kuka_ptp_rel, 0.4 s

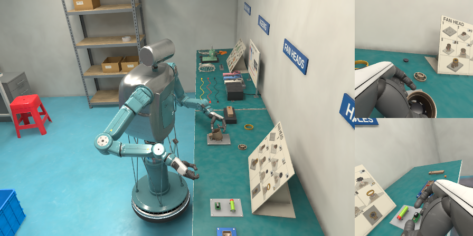R joints -35 56 26 124 4 -35 131, 459 -463 148, 78 38 -50, 44 -90 0, 17, tips 17 24 106, 17 69 107, 7 44 74. L joints 11 25 -32 120 15 -47 77, 461 45 75, 18 -79 -59, -97 -24 3, 35, tips 10 -11 124, 15 -79 126, 6 -44 75. Torso joints 282. Base. Camera 737 -1438 1045, -31 81 -50, 95 31 -7

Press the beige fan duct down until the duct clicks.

L: PTP_REL {A1 0.12, A2 -0.03, A3 0.01, A4 0.09, A5 0.04, A6 -0.19, A7 0.02}
L: GRIP(34.8)
L: SET_thumb({thumb_x 5.1, thumb_y -4.2, thumb_z 0.9})
L: SET_index({index_x 0.0, index_y 3.9, index_z 0.0})
